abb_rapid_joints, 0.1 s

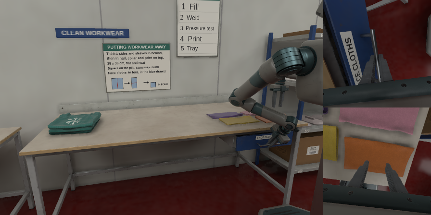R joints 65 37 -70 113 73 -101 70, 548 -172 912, 0 0 -100, 1 -100 0, 50. L joints 60 4 -132 114 16 -94 46, 387 -1 669, 56 0 -83, -83 -1 -56, 12. Torso joints 743. Base. Camera -725 997 1285, 95 -19 -24, -20 -98 -2
T_ROB_R: MoveAbsJ [64.7,37.1,-69.6,112.6,72.7,-101.2,69.6], vmax, fine, tool0;
T_ROB_R: g_MoveTo 49.6;
T_ROB_L: MoveAbsJ [59.6,3.5,-132.4,114.4,16.4,-94.3,46.0], vmax, fine, tool0;
T_ROB_L: g_MoveTo 11.8;
Set_torso [743.2];
Set_base [0.0,0.0,0.0];

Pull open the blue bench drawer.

T_ROB_R: MoveAbsJ [64.7,37.1,-69.6,112.7,72.7,-101.2,69.7], vmax, fine, tool0;
T_ROB_L: MoveAbsJ [57.4,4.3,-131.0,115.4,15.2,-96.3,44.6], vmax, fine, tool0;
T_ROB_L: g_MoveTo 7.9;
